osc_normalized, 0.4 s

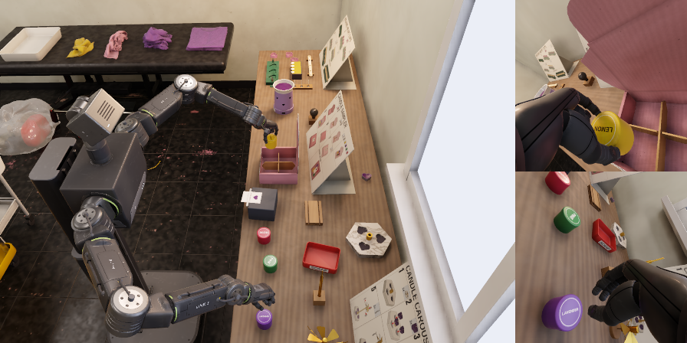R 565 -290 105, 20 -20 -96, 71 71 0, 14, tips 13 26 105, 20 53 106, 5 53 105, -8 34 55, -18 33 50. L 572 484 161, 0 0 -100, -66 -75 0, 32, tips 12 -9 105, 12 -69 105, 5 -38 53, -8 -35 47, -18 -35 43. Base. Camera 623 -893 1316, -6 71 -70, 100 4 -4

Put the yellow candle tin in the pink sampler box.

[0.000, 0.000, 0.000, 0.000, 0.000, 0.000, 0.65, 0.000, 0.000, 0.000, 0.000, 0.000, 0.000, 0.000, 0.000, 0.000, 0.000, 0.000, 0.000, 0.000, 0.000, 0.000, 0.003, -0.034, -0.116, 0.001, 0.001, -0.013, 0.58, 0.000, 0.000, 0.000, 0.000, 0.000, 0.000, 0.000, 0.000, 0.000, 0.000, 0.000, 0.000, 0.000, 0.000, 0.000, 0.000, 0.000, 0.000]
